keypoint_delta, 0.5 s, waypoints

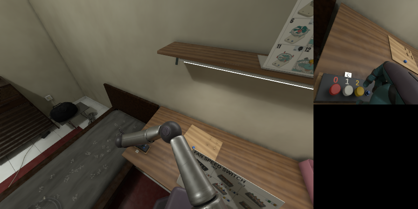R -136 817 393, 0 100 0, 82 0 57, 17, tips 15 25 125, 15 69 126, 6 44 72, -10 40 66, -22 40 58. Base. Camera 896, 0 69 73, 100 0 0

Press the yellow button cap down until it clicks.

R490510492497500497505500501t500500500i500499500m500500503r500500500l501499502 B500500500
